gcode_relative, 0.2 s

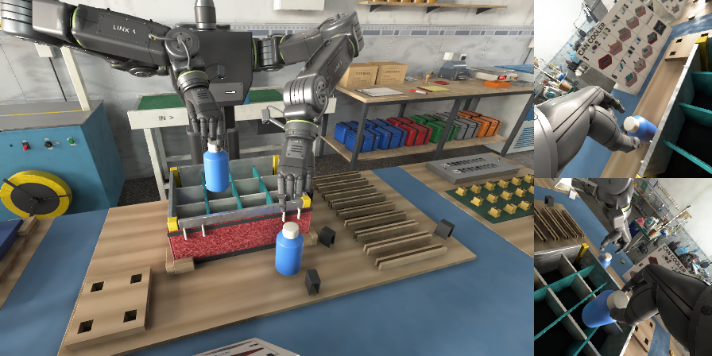R 494 -45 243, 0 1 -100, 97 26 0, 15, tips 12 20 104, 12 58 105, 5 37 53, -9 35 47, -18 35 43. L 642 72 179, -1 -1 -100, -88 48 0, 31, tips 13 -9 105, 13 -69 106, 5 -37 62, -8 -34 55, -18 -33 50. Base. Camera 1034 -86 482, -82 25 -52, 28 96 1

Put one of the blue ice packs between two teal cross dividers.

T1 G91 G1 X0.0 Y0.0 Z0.0 A0.0 B0.0 C0.0 S0.2
T2 G91 G1 X13.6 Y0.3 Z-3.1 A0.0 B-0.1 C6.2 S31.4
